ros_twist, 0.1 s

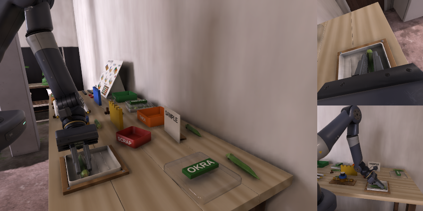R 433 -276 25, 17 -76 -63, -97 -22 0, 17. Base. Camera 509 -776 329, 26 93 -27, 96 -27 -2

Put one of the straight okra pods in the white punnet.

twist: {linear: {x: -0.002, y: 0.003, z: -0.004}, angular: {x: 0.00, y: 0.00, z: 0.00}}
gripper: {position: 0.032}
cmd_vel: {linear: {x: 0.000, y: 0.000}, angular: {z: 0.00}}
